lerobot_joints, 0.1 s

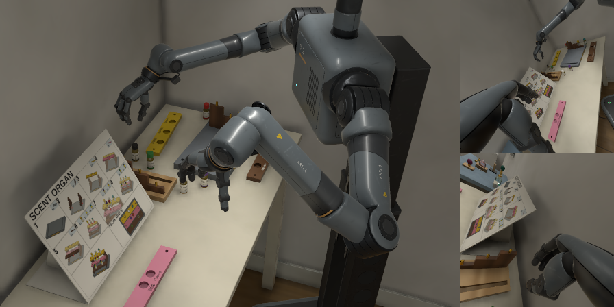R joints 1 59 -12 103 65 -44 -9, 561 -375 210, 10 7 -99, 91 40 12, 26, tips 17 26 124, 25 68 125, 6 68 125, -14 68 121. L joints 7 59 22 127 101 -99 -28, 431 303 455, 1 0 -100, -36 93 -1, 96, tips 17 13 122, 29 -106 123, 6 -107 125, -18 -107 121. Torso joints 858. Base. Camera 617 1311 1308, -18 -79 -59, -98 19 4
{"right_j1.pos": 1.3, "right_j2.pos": 59.2, "right_j3.pos": -12.5, "right_j4.pos": 103.0, "right_j5.pos": 65.1, "right_j6.pos": -43.9, "right_j7.pos": -8.7, "right_grip.pos": 27, "right_thumb_x.pos": 16.8, "right_thumb_y.pos": 25.8, "right_thumb_z.pos": 123.8, "right_index_x.pos": 25.4, "right_index_y.pos": 68.0, "right_index_z.pos": 125.1, "right_middle_x.pos": 5.6, "right_middle_y.pos": 67.8, "right_middle_z.pos": 124.7, "right_ring_x.pos": -14.5, "right_ring_y.pos": 68.2, "right_ring_z.pos": 120.6, "left_j1.pos": 7.4, "left_j2.pos": 58.7, "left_j3.pos": 22.4, "left_j4.pos": 127.3, "left_j5.pos": 100.8, "left_j6.pos": -99.2, "left_j7.pos": -28.2, "left_grip.pos": 100, "left_thumb_x.pos": 17.0, "left_thumb_y.pos": 12.7, "left_thumb_z.pos": 122.0, "left_index_x.pos": 29.1, "left_index_y.pos": -106.0, "left_index_z.pos": 123.5, "left_middle_x.pos": 5.6, "left_middle_y.pos": -106.9, "left_middle_z.pos": 124.6, "left_ring_x.pos": -18.0, "left_ring_y.pos": -107.0, "left_ring_z.pos": 121.0, "t1.pos": 858.1, "forward.pos": 0.0, "left.pos": 0.0, "turn_left.pos": 0.0}

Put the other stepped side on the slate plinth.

{"right_j1.pos": 11.2, "right_j2.pos": 57.2, "right_j3.pos": -17.9, "right_j4.pos": 96.1, "right_j5.pos": 80.1, "right_j6.pos": -48.0, "right_j7.pos": -30.8, "right_grip.pos": 27, "right_thumb_x.pos": 16.9, "right_thumb_y.pos": 26.0, "right_thumb_z.pos": 123.9, "right_index_x.pos": 25.8, "right_index_y.pos": 68.0, "right_index_z.pos": 125.1, "right_middle_x.pos": 5.6, "right_middle_y.pos": 67.2, "right_middle_z.pos": 124.8, "right_ring_x.pos": -14.7, "right_ring_y.pos": 68.2, "right_ring_z.pos": 120.6, "left_j1.pos": 7.4, "left_j2.pos": 58.7, "left_j3.pos": 22.3, "left_j4.pos": 127.2, "left_j5.pos": 100.8, "left_j6.pos": -99.2, "left_j7.pos": -28.2, "left_grip.pos": 100, "left_thumb_x.pos": 17.0, "left_thumb_y.pos": 12.7, "left_thumb_z.pos": 122.0, "left_index_x.pos": 29.1, "left_index_y.pos": -106.0, "left_index_z.pos": 123.5, "left_middle_x.pos": 5.6, "left_middle_y.pos": -106.9, "left_middle_z.pos": 124.6, "left_ring_x.pos": -18.0, "left_ring_y.pos": -107.0, "left_ring_z.pos": 121.0, "t1.pos": 858.0, "forward.pos": 0.0, "left.pos": 0.0, "turn_left.pos": 0.0}
